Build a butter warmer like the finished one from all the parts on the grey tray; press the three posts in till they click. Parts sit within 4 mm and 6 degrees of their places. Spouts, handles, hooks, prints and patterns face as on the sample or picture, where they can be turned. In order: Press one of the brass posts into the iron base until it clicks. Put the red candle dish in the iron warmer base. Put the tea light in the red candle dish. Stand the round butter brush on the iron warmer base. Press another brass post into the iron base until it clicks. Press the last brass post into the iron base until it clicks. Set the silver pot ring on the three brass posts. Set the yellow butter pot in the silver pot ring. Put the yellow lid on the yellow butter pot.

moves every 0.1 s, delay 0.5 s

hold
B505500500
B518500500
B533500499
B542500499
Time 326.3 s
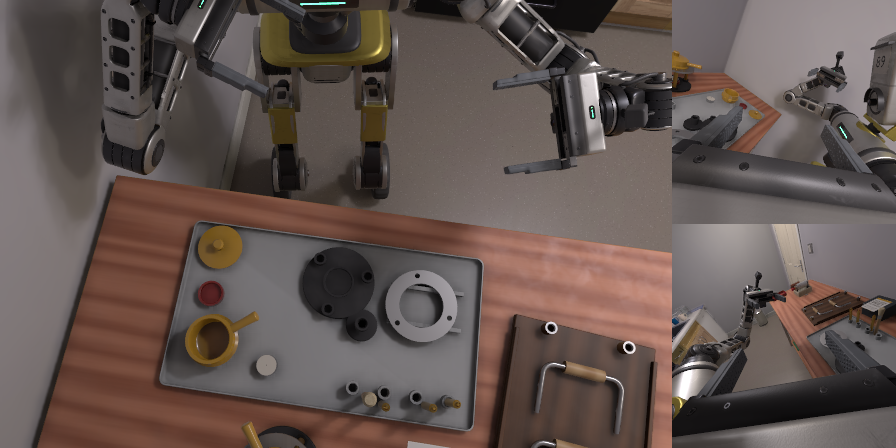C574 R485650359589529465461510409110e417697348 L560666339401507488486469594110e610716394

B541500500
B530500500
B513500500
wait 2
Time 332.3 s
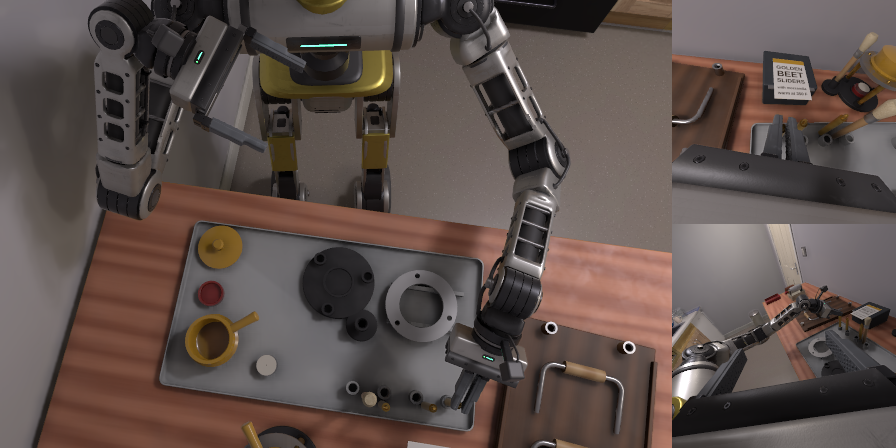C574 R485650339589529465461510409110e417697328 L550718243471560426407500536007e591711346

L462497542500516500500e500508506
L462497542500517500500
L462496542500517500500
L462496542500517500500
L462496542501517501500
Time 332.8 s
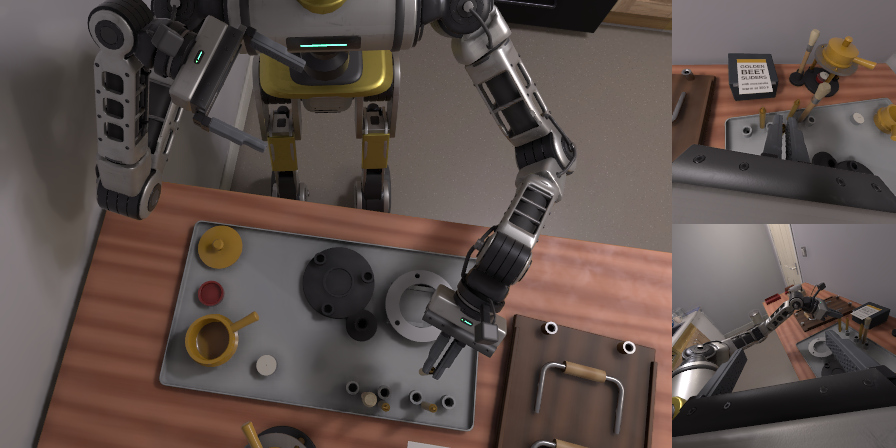C574 R485650339589529465461510409110e417697328 L536710258458560432415500553007e594711348

L463497542501516500500
L464499542500514500500
L464502541500513500500
L469510535500510500500
L476515528500507501500
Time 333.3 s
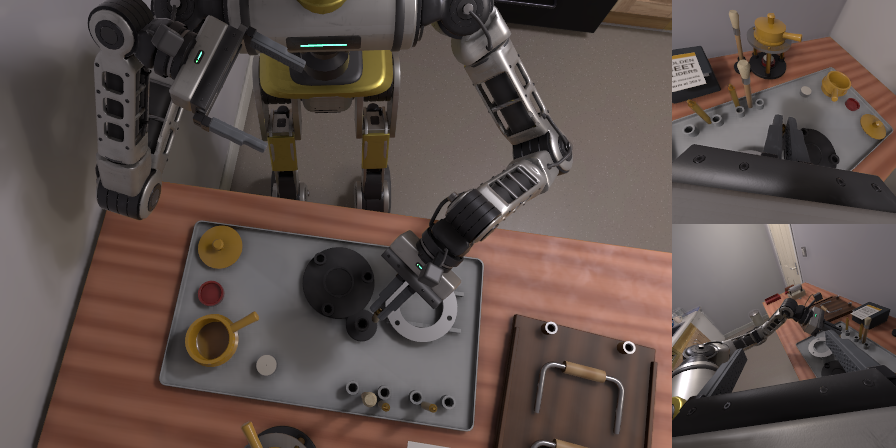C574 R485650339589529465461510409110e417697328 L517708279441560446433501574007e594714350

L485517517500504501500
L493516508
L498509502
hold
hold
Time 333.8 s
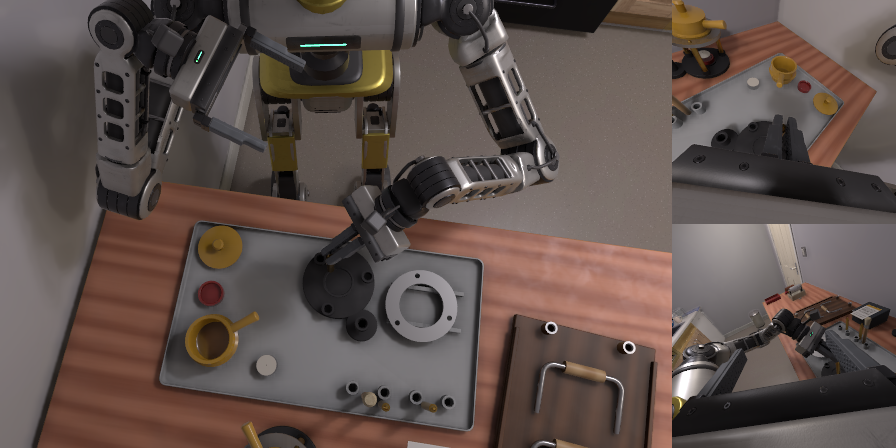C574 R485650339589529465461510409110e417697328 L496709303429561465456500590007e588717348

L501504500501500499500
L501508500
L500509500501500499500
L500510500502500499500
L500512500502500499500
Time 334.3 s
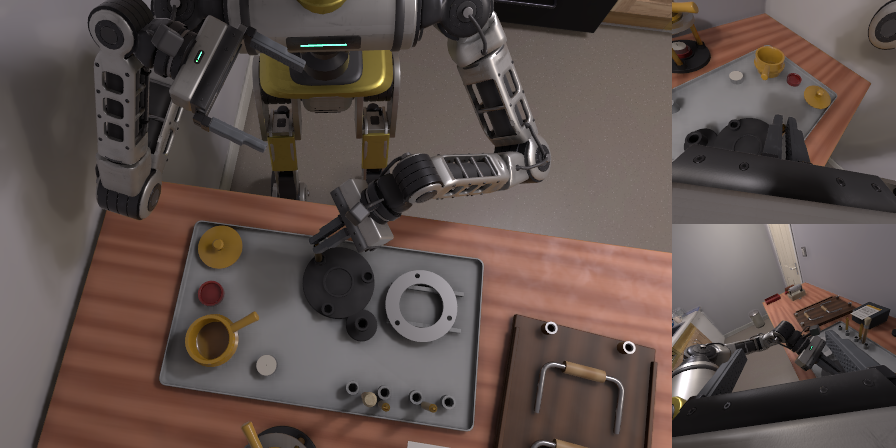C574 R485650339589529465461510409110e417697328 L492715308427560468459500591007e587721350

L501513500501500498500
L501518501502500496500
L501524500503500495500
L501528500504500494500
L501530500505500493500
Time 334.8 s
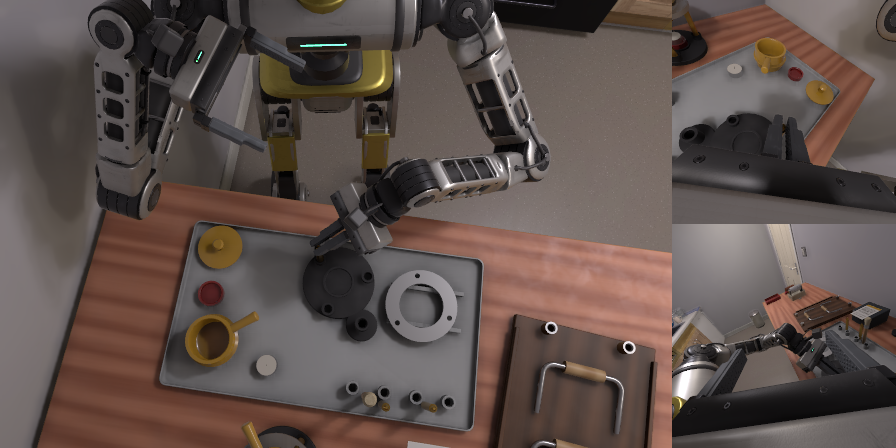C574 R485650339589529465461510409110e417697328 L492719308428562469459498591007e588722351

L501531500
L501530500
L500501497500500500500
hold
hold
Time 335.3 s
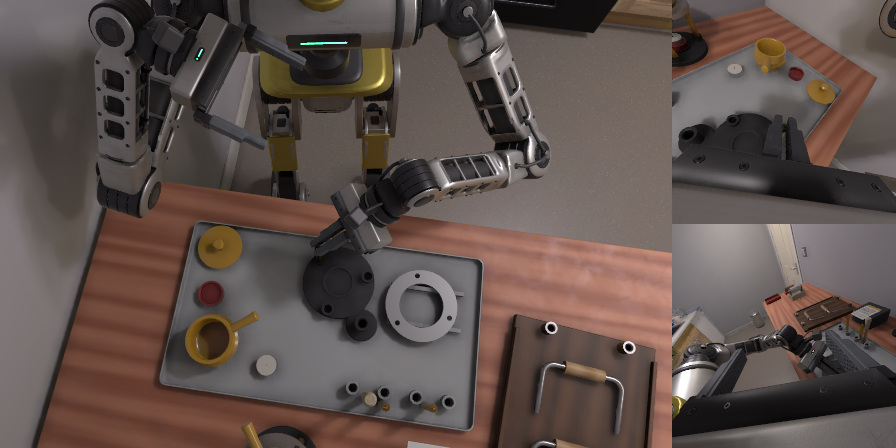C574 R485650340589529465461510409110e417697328 L492720308428561468460500591007e588722353

hold
hold
R500501499
hold
hold
hold
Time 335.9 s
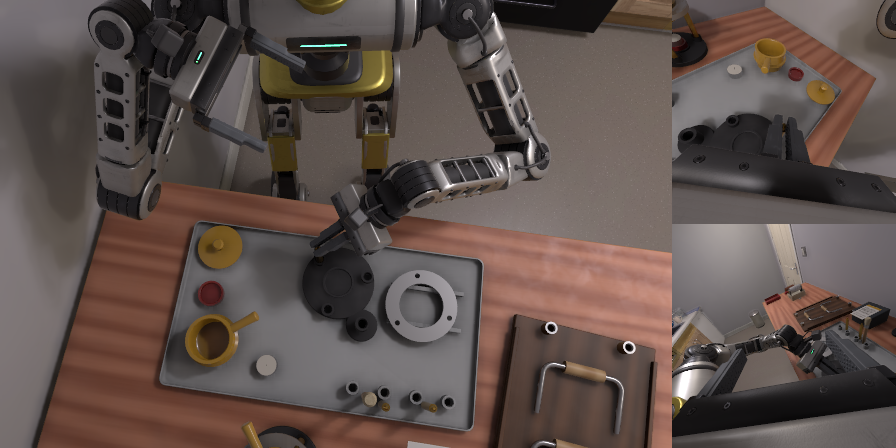C574 R485650339589529465461510409110e417697328 L492720308427561468460500592007e588723352

hold
L500499499
L500497499
hold
L500497500500500500500
hold
L500498500
L500499500499500500540
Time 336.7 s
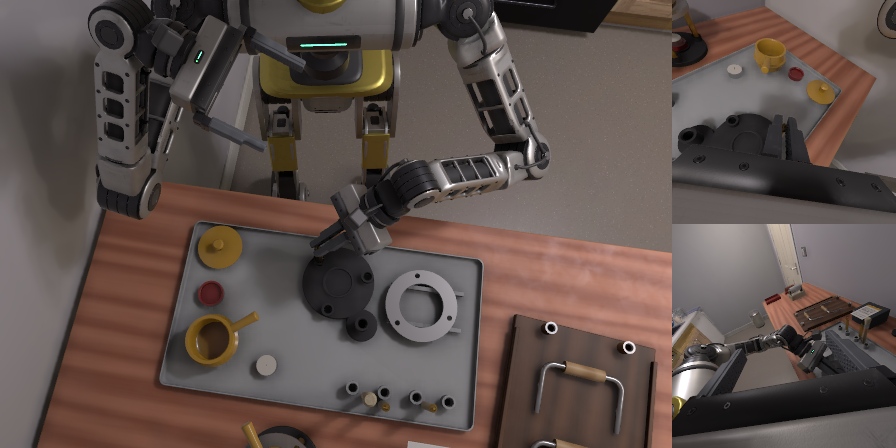C574 R485650339589529465461510409110e417697328 L492720308427561468460500592007e588723352

L500499500499500500540
L500499500500500500540
L500501500500500500522
hold
L501501501
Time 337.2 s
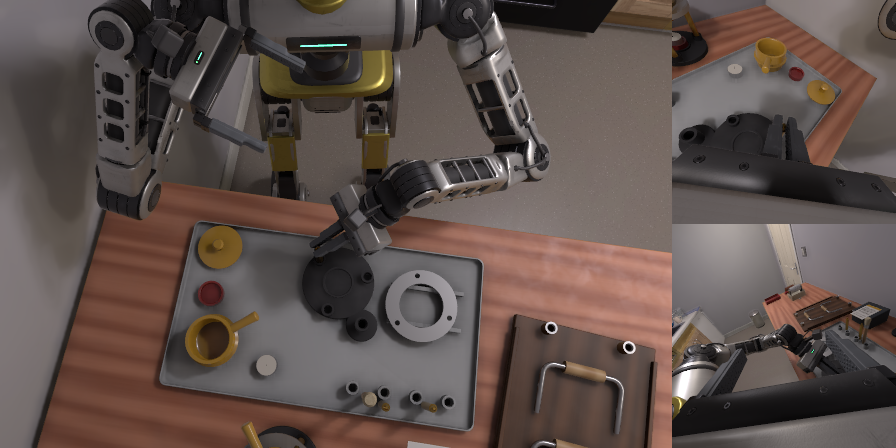C574 R485650339589529465461511409110e417697328 L492720308428562468460500591007e588722352

hold
hold
hold
L503491502
L506483503
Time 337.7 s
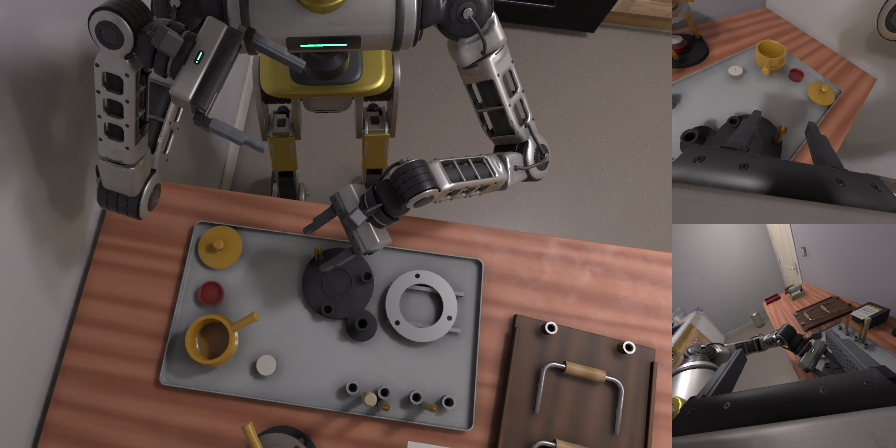C574 R485650339589529465461510409110e417697328 L492719308428561468459500591062e588722352

L501479501500498500500
L490482499501496500500
L473496494501493499500
L459511488500491499500
L452517486500490499500
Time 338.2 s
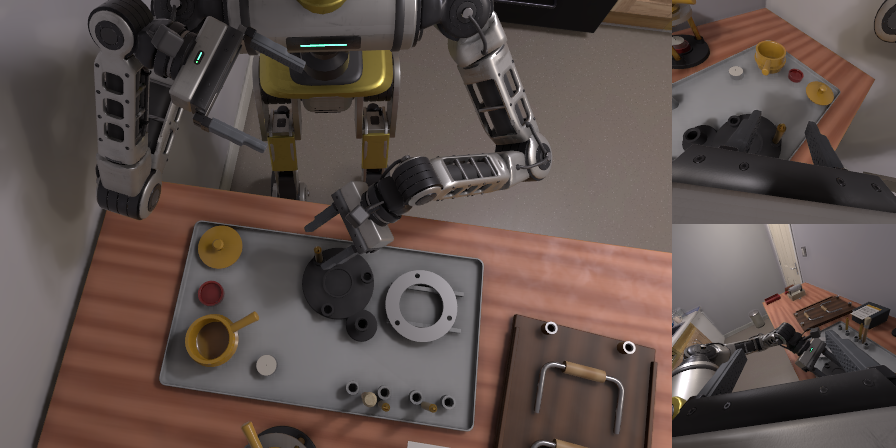C574 R485650339589529465461510409110e417697328 L493717308428561468460500591062e588722352

L451519486501489499500
L452519486501488499500
L453520487500488499500
L454522487500489499500
L456524487500490499500e458497500
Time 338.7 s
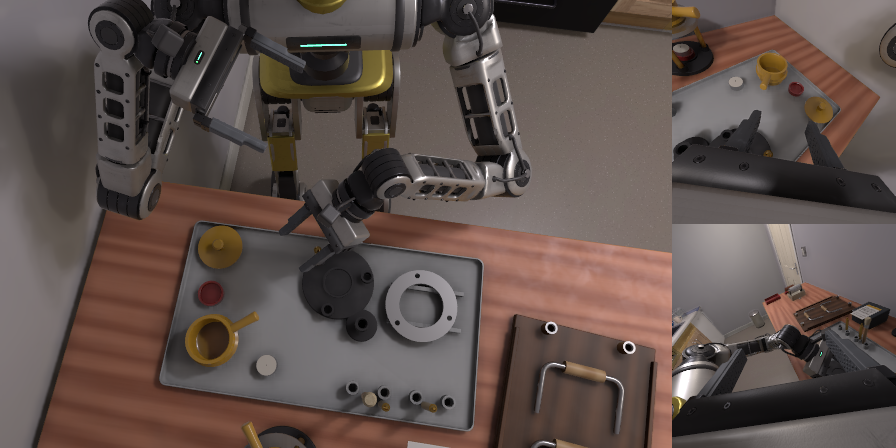C574 R485650339589529465460510409110e417697328 L480715305433562460449500586062e577720344

L462527488500492500500e470490496
L470528489500495500500e481487493
L482524492e490489493
L491518495500499500500e497491494
L497511497e500495497
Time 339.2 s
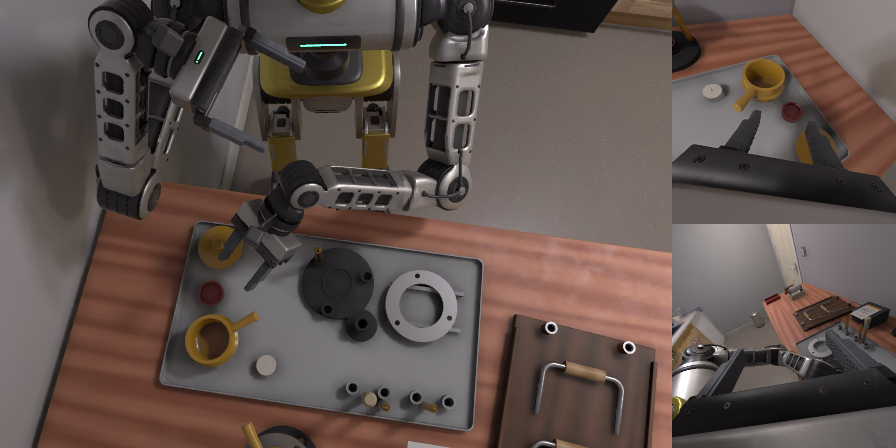C574 R485650339589529465460510409110e417697328 L454726298444565448432500574062e550722340

hold
hold
hold
L499504499
L497508497
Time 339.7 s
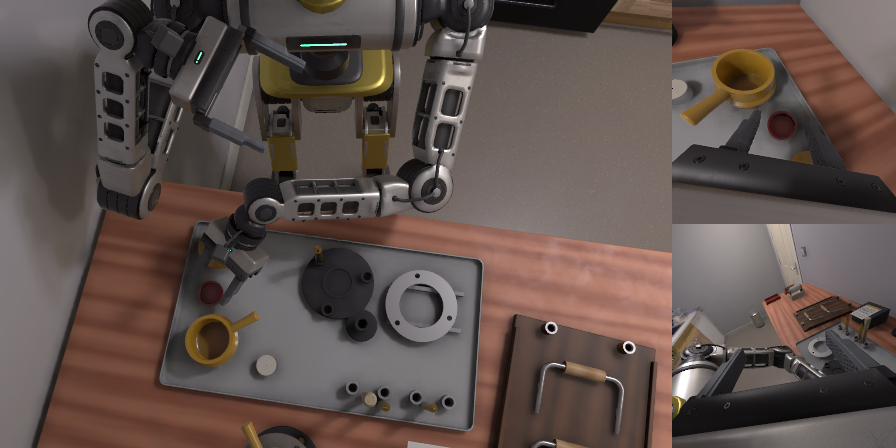C574 R485650339589529465461510409110e417697328 L442738293448565444427501569062e540717337

L496510496e498500500
L497511496e499497498
L497509496e499495497
L497507497e499495497
hold
hold
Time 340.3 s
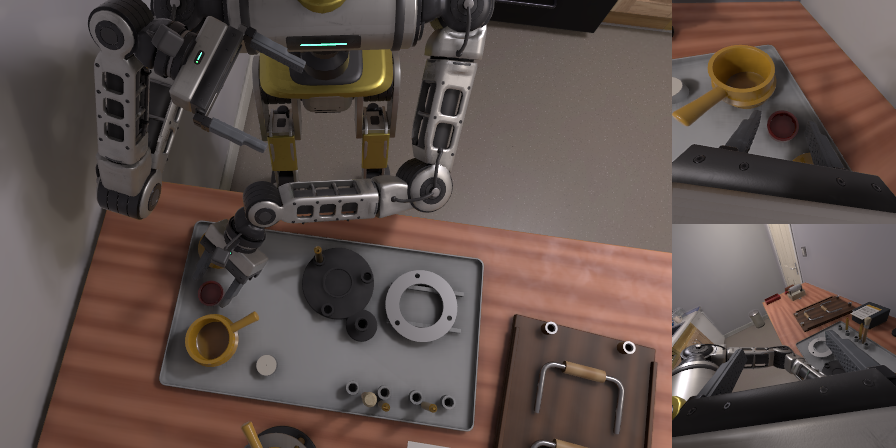C574 R485650339589529465461510409110e417697328 L442739293448565444427500569062e540717337

hold
L500498501
L499497502500501501500
hold
hold
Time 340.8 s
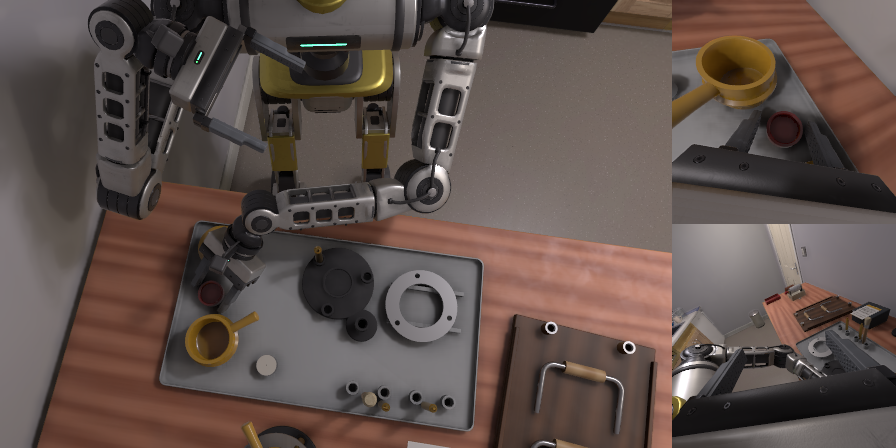C574 R485650339589529465461510409110e417697328 L440744291448565444427501569062e539715336

hold
L500501500500500500483
hold
hold
hold
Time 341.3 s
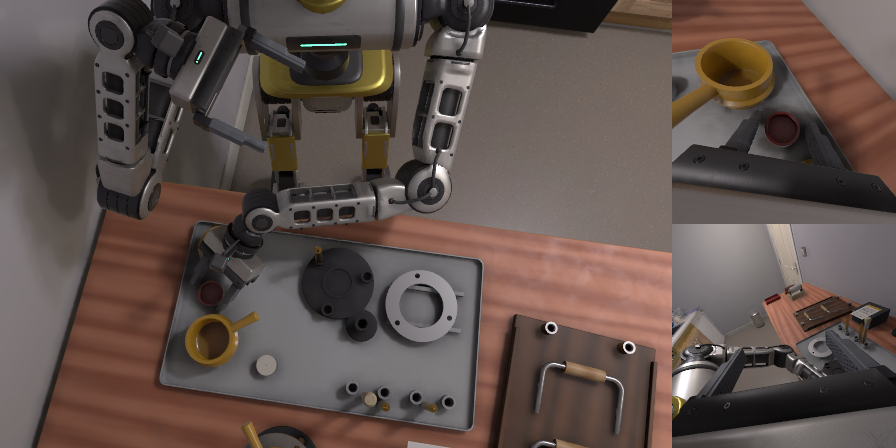C574 R485650339589529465461510409110e417697328 L440743292447564445428500569062e540715336

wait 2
L501491500
L501481500500501500500
L499469500500503500500
L500462500500506500500
L506457498500509500500
L515459494500510500500
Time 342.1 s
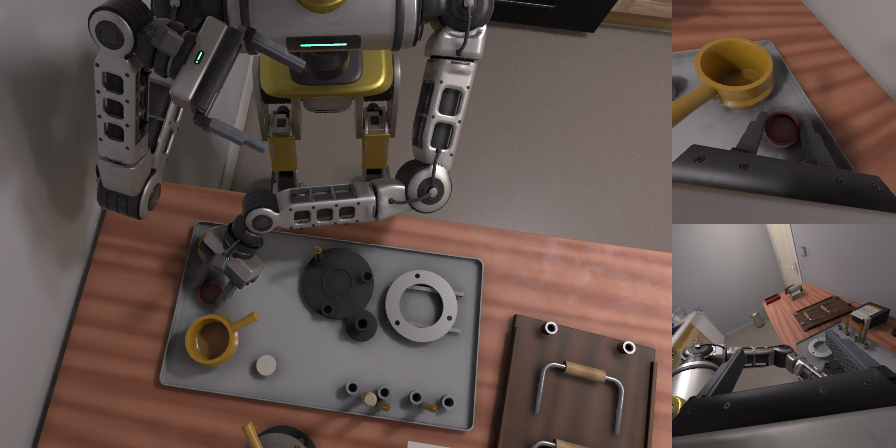C574 R485650339589529465461510409110e417697328 L440743292447564445428500569047e540715336

L527473489500512500500
L539488485500513500500
L545500484500513500500
L546507487500513500500
L546511493500513500500
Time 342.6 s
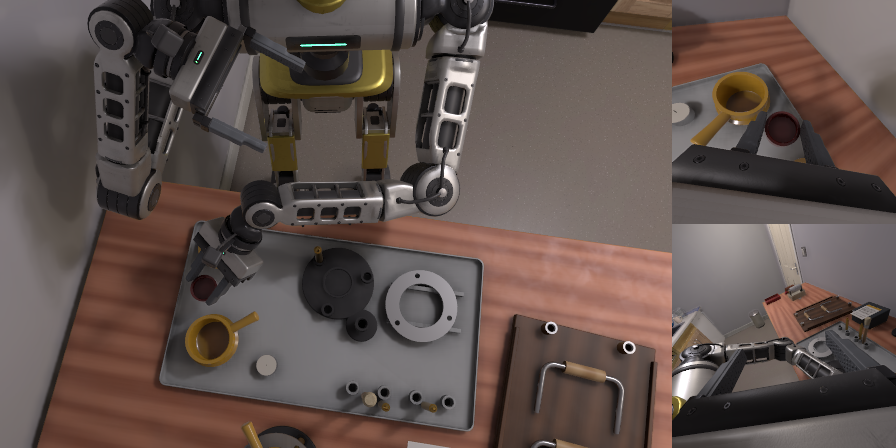C574 R485650339589529465461510409110e417697328 L441727291442564450434500575047e542707331

L547512500500514500500
L546513508500513500500
L545514515500512500500
L543516521500512500500
L541516523500511500500
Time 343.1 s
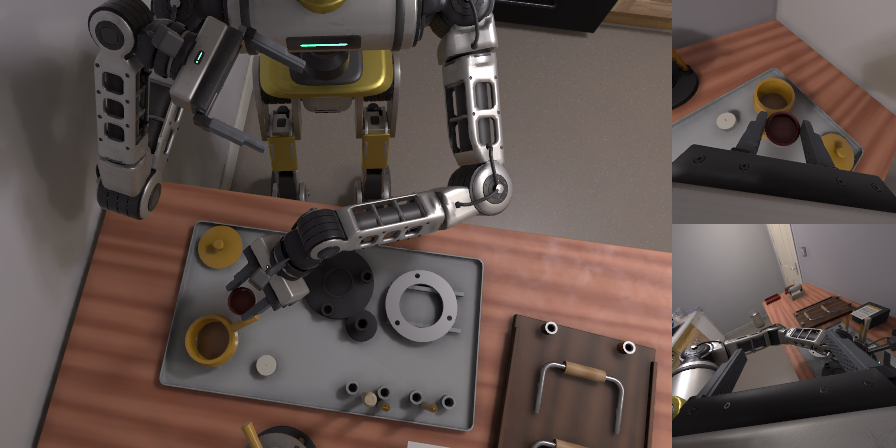C574 R485650339589529465461510409110e417697328 L459720285433564463451500587047e564703330

L535517521500508500500
L528518517500506499500
L518518511
L509515505
L503509501
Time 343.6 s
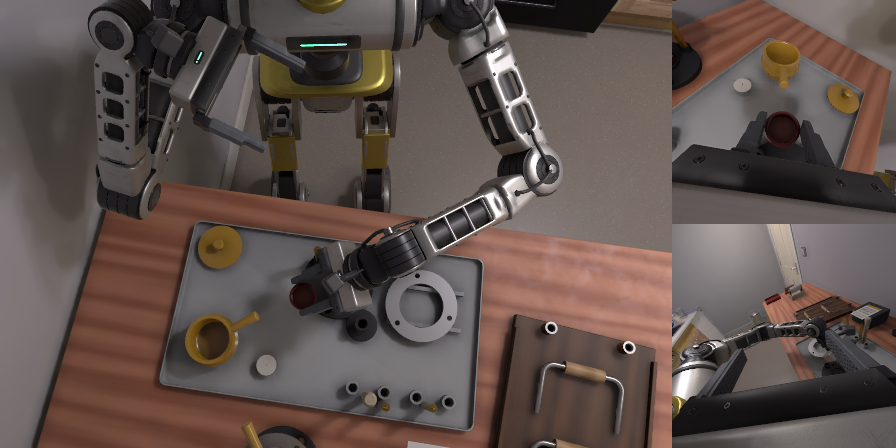C574 R485650339589529465461510409110e417697328 L487728289425564481476500597047e586706340

hold
hold
L500500501
hold
L500501500
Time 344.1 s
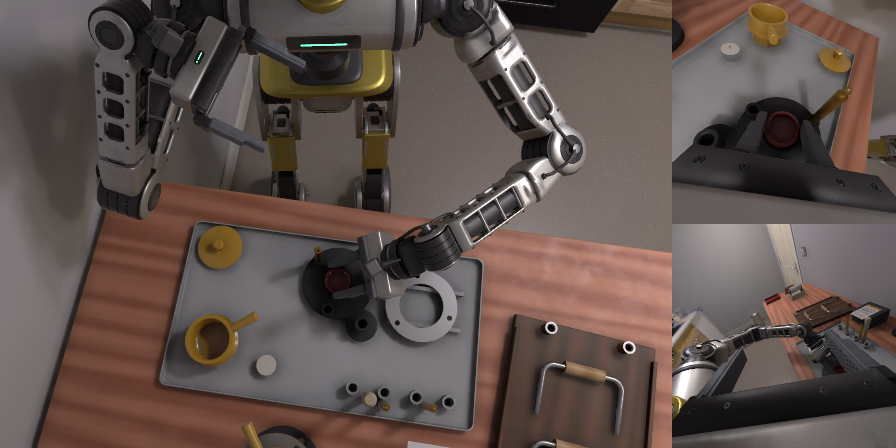C574 R485650339589529465461510409110e417697328 L500737297424564488485500599047e597709349

L500503500
L500506500501500501500
L500506500
L499505500
hold
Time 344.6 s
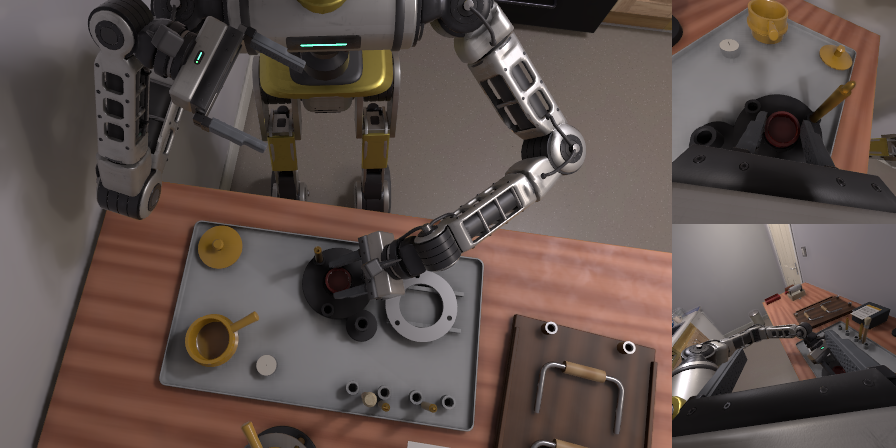C574 R485650339589529465461510409110e417697328 L500737297424564488485500599047e597710349

L500501500
hold
hold
L500500500500500500511
hold
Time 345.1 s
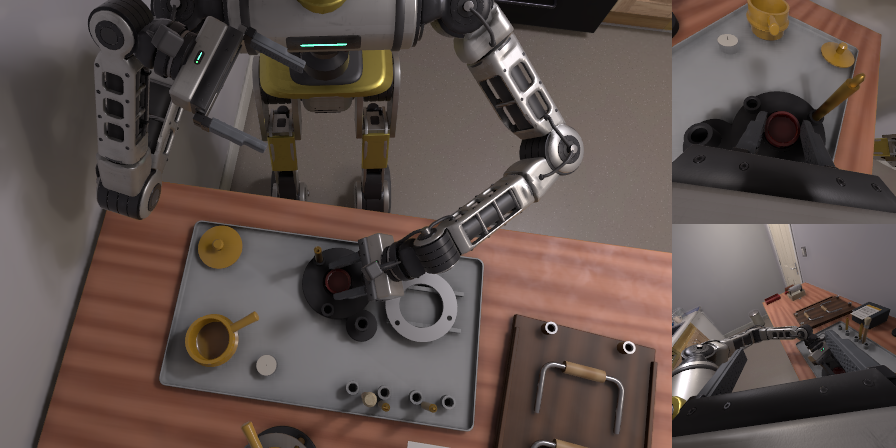C574 R485650339589529465461510409110e417697328 L500740297424564489485499599047e597711350

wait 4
L504492501
L508483500
L505476494500496500500
L498475486499492501500
L483484475499488501500
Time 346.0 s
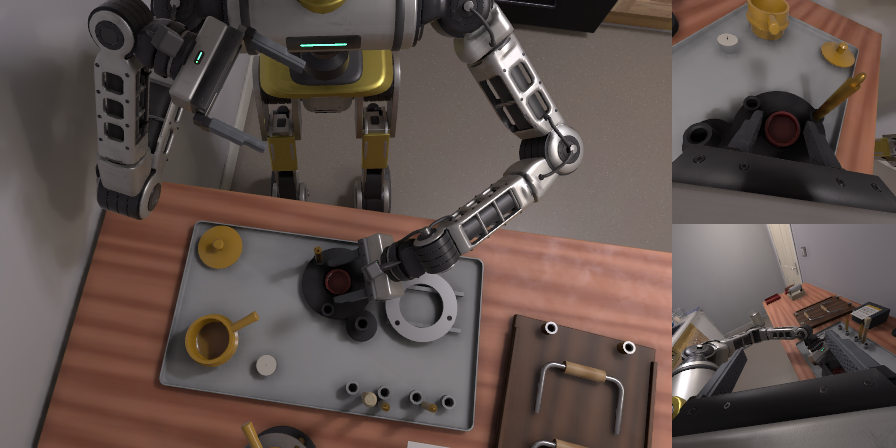C574 R485650339589529465461510409110e417697328 L500740297424564489485499599058e597711350

L469495465499485501500
L464500461499483502500
L465501461499482502500
L465500461499482501500
L465501462499483501500
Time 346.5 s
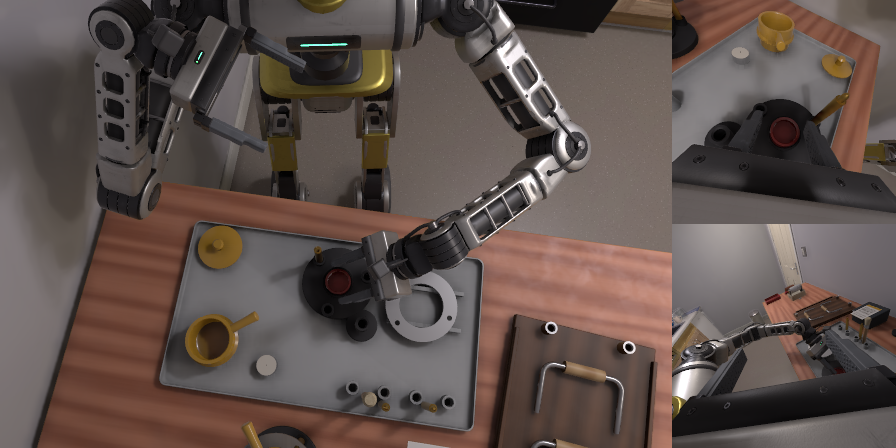C574 R485650339589529465461510409110e417697328 L501731295424563484479500598058e598707349

L468504465499486501500
L472508471499490501500
L480511480499494501500
L488512488
L496508494
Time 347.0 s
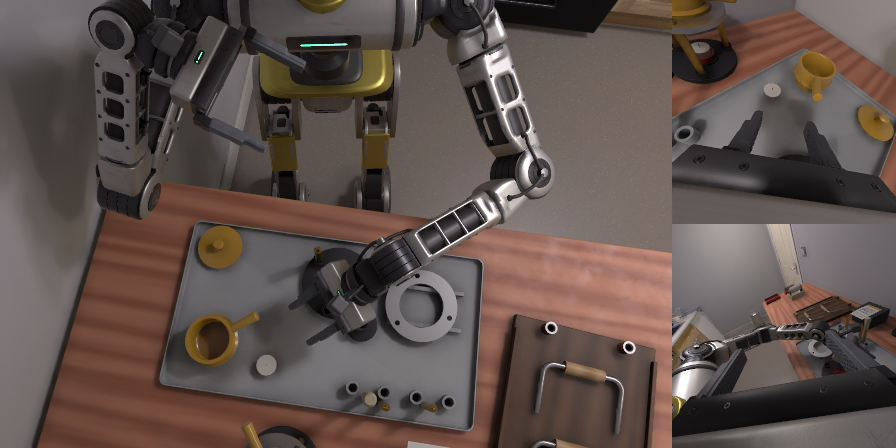C574 R485650339589529465460510409110e417697328 L483730274432561461450500587058e579708337

L499503499
hold
hold
L499506498500500500493
L497511497
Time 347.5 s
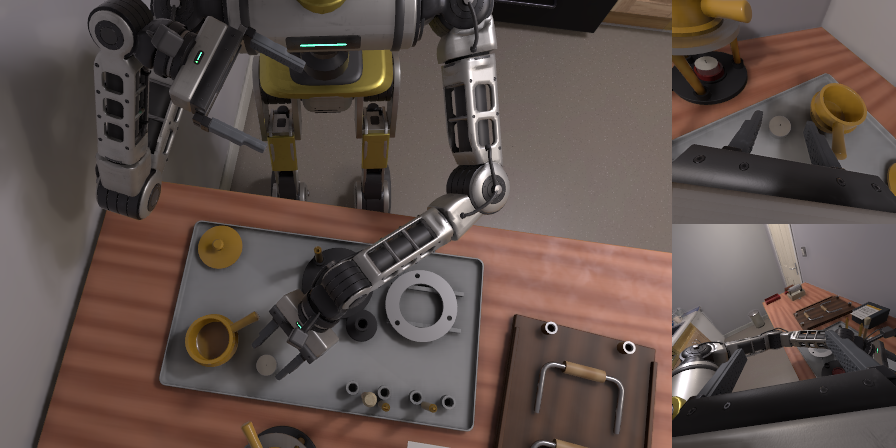C574 R485650339589529465461510409110e417697328 L470734261438560450437500578058e562709332

L496513497
L496513497
L497512497
L497508498
L498504499
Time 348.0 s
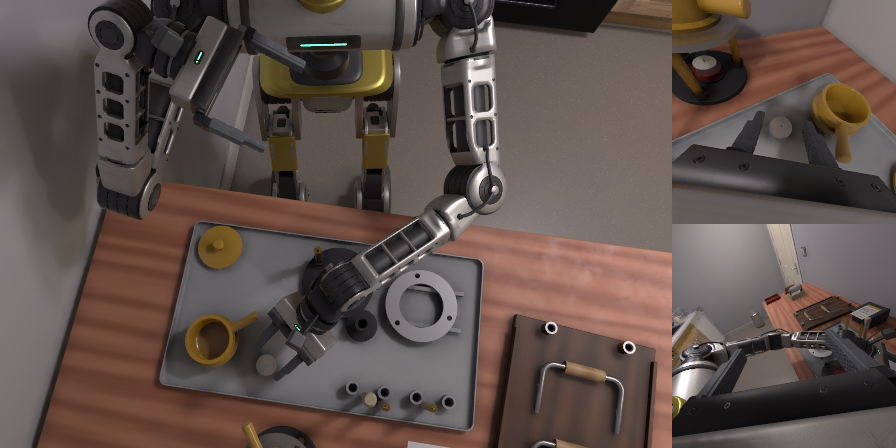C574 R485650339589529465461510409110e417697328 L470736260438560449437500578051e561710332

hold
hold
L501500500501500500483
hold
hold
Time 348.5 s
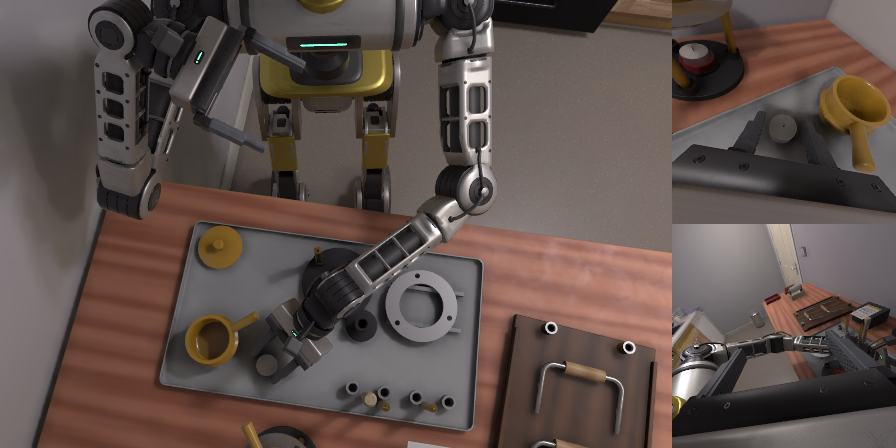C574 R485650339589529465461510409110e417697328 L468742259438560449437500578051e558711333

hold
hold
hold
L500490500
L502481501
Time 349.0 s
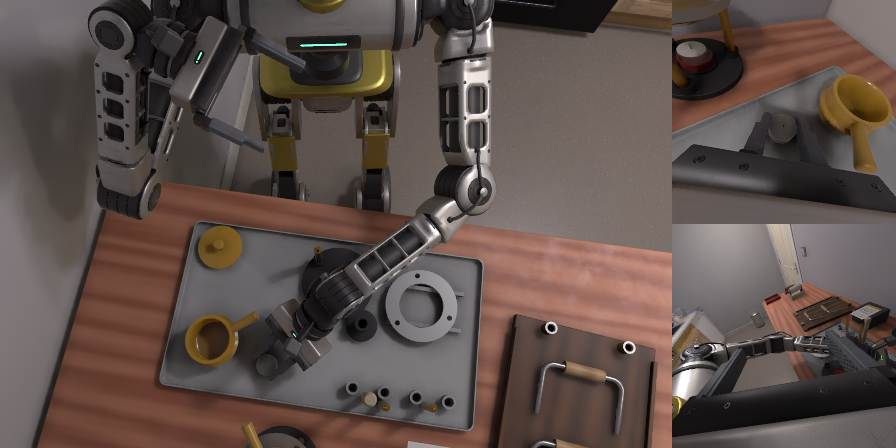C574 R485650339589529465461510409110e417697328 L468742259438560450437499578036e557711333

L515477505499499500500
L530479510500497500500
L542485515500496500500
L547490519500497500500
L545493527500497500500
L539495536501496500500
L528497544501496500500e537503524
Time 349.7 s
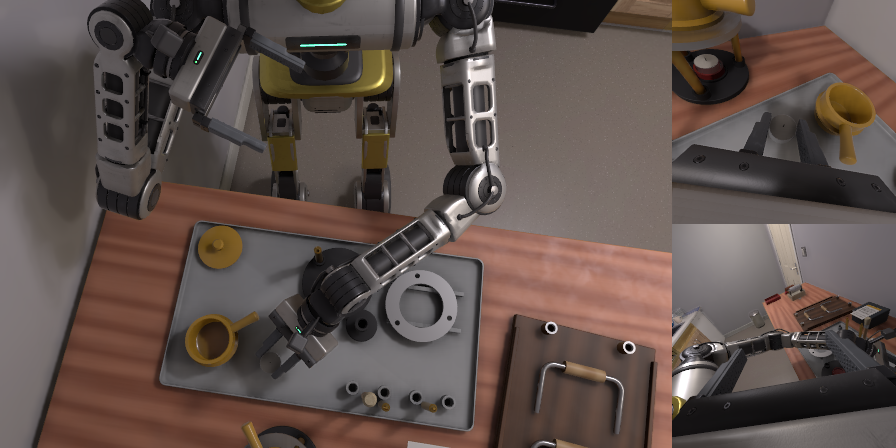C574 R485650339589529465461511409110e417697328 L472734260438560449436500577036e561709332

L518499549500496500500
L511504548500497500500
L507508541500498500500
L504511528
L502513516
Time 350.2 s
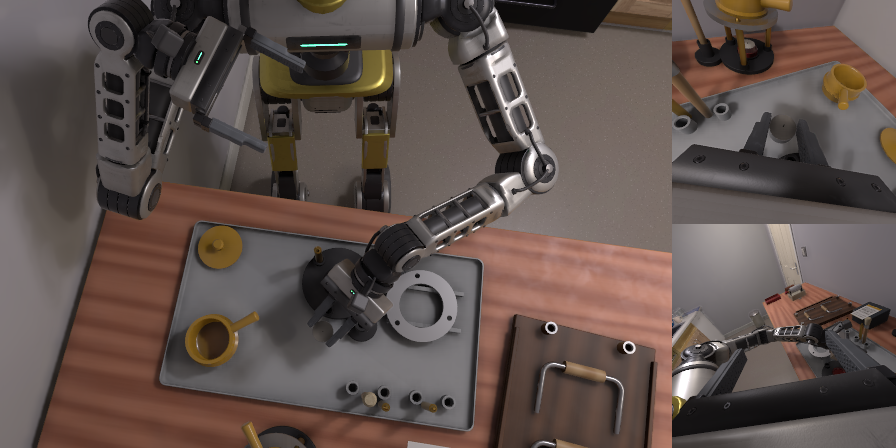C574 R485650339589529465461511409110e417697328 L496729275442560444430500572036e585711341

R500500500 L500509506
hold
hold
L500501501
hold
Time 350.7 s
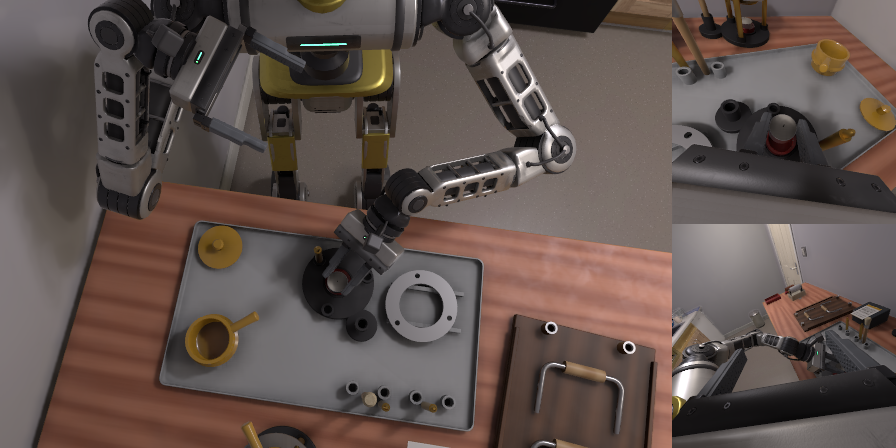C574 R485650339589529465461510409110e417697328 L501732295445560442427500569036e596715353

L500504500
L500508500
L500509500
L500507500
L500504500
L500502500501500501500
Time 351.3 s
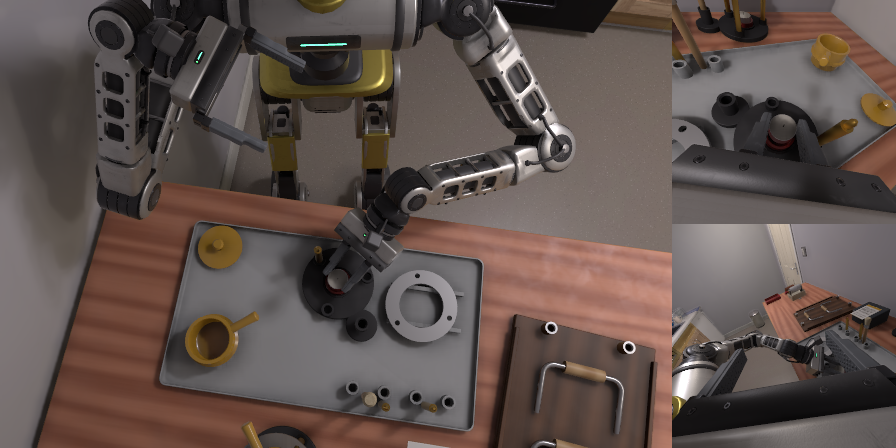C574 R485650339589529465461510409110e417697328 L501734296445560442428500569036e597717355

hold
L500500500500500500500
hold
L500500500500500500511
hold
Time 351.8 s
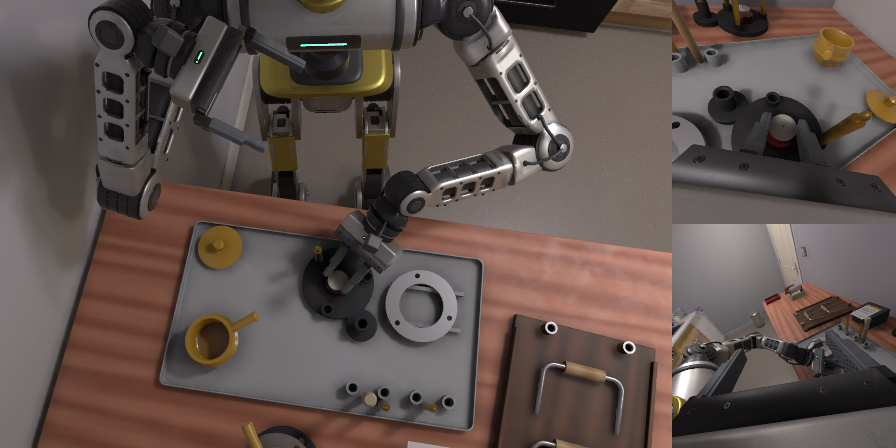C574 R485650339589529465461510409110e417697328 L501738297445560442428500569036e596718356

hold
L500500500
hold
hold
L502491503
L506480505
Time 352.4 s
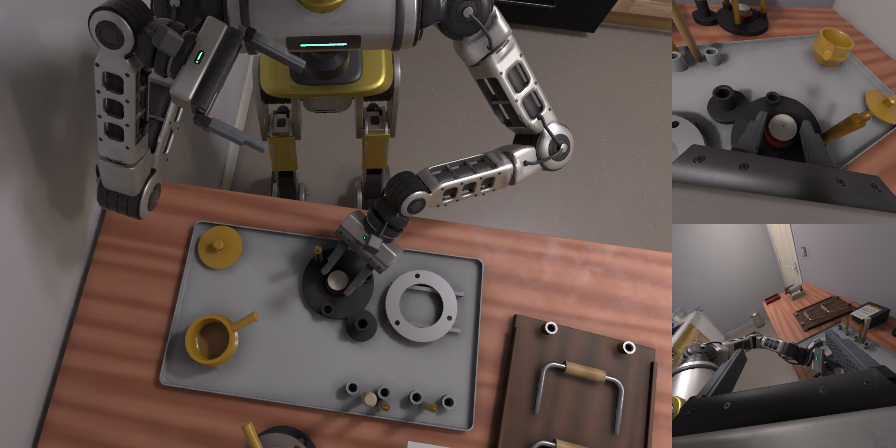C574 R485650339589529465461510409110e417697328 L501738296444560442428499569047e597718356

L510471501e510482494
L514467493
L516473476
L518481459
L519485451
L519486450500500499500
L519485450
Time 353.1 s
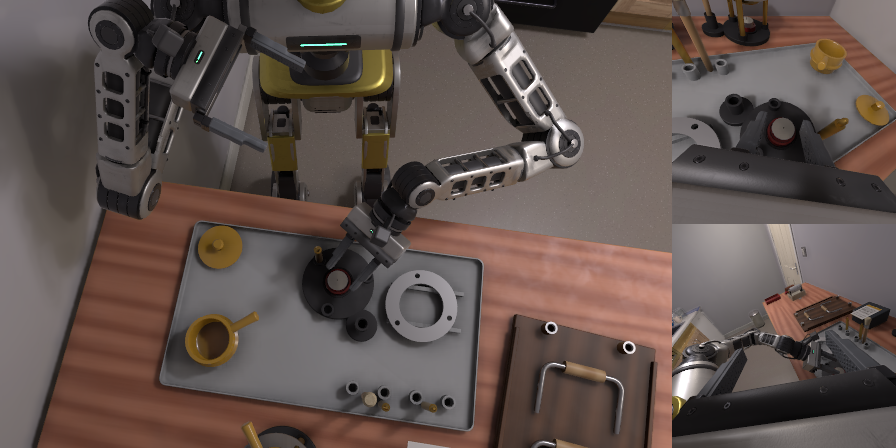C574 R485650339589529465461510409110e417697328 L503730298444560442428499569047e599714355

L518486451
L515489454
L510493459
L503498470
L498503480
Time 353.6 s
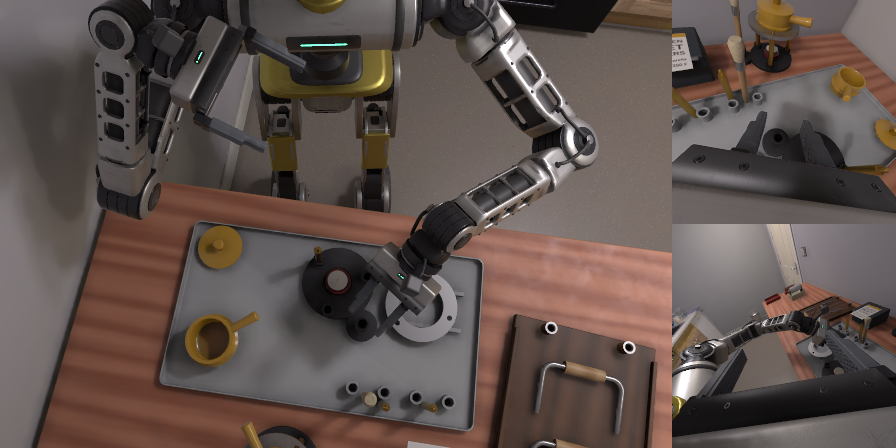C574 R485650339589529465461510409110e417697328 L514718274445560443428500569047e600704349

L498503490
L499501497
hold
hold
L496503496500500500489
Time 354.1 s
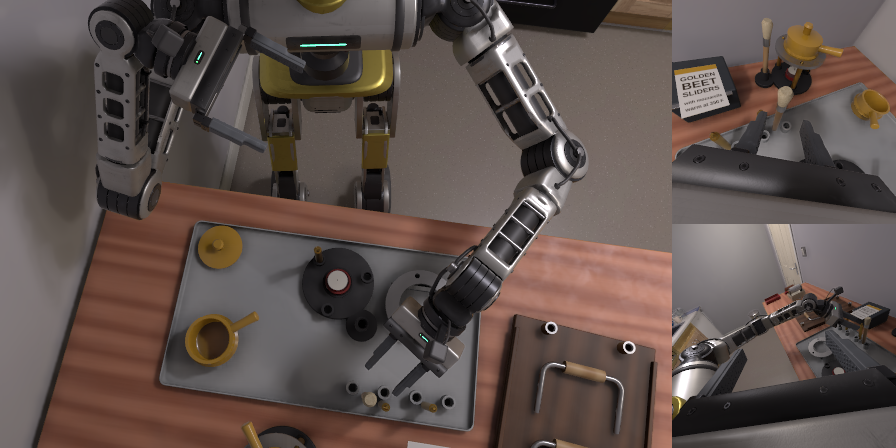C574 R485650339589529465460510409110e417697328 L519714253445560443428499569047e592700340

L492507492
L489509489
L489509488
L490507490
L493506493
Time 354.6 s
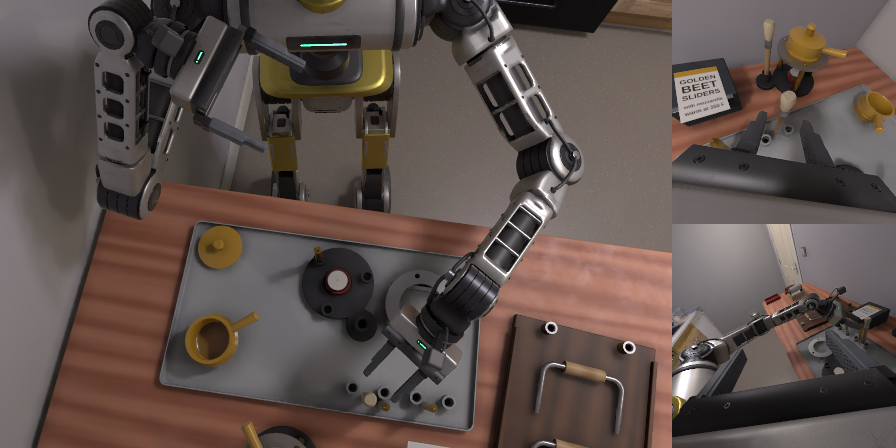C574 R485650339589529465461510409110e417697328 L518715251445560442428500569047e590700339

L497503496
hold
L500500500
hold
L500500500500500500477
